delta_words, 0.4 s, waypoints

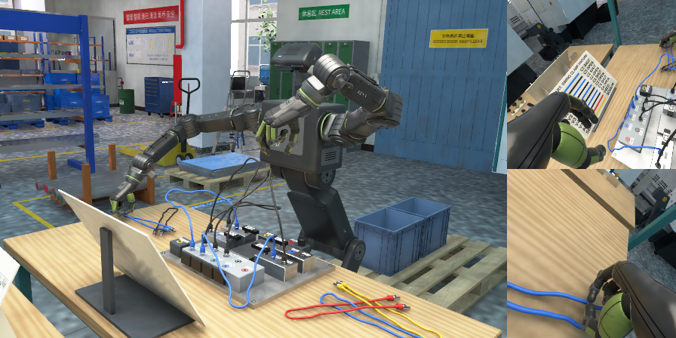R -486 597 1697, 1 100 0, -72 1 -69, 0, tips 17 34 107, 21 50 108, 7 44 63, -10 42 57, -22 41 51. L 65 205 1111, -2 97 23, 100 0 8, 33, tips 15 -23 125, 23 -71 126, 7 -71 125, -10 -41 66, -22 -39 59. Base. Camera 612, 1 23 97, 100 -3 0

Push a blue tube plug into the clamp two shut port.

R right 7 up 35 near 4 tipaway 0t501507496i500492495m500500500r499501499l500500500 L right 1 tipaway 0t500500500i501500500m500500499l500500500 B500500500
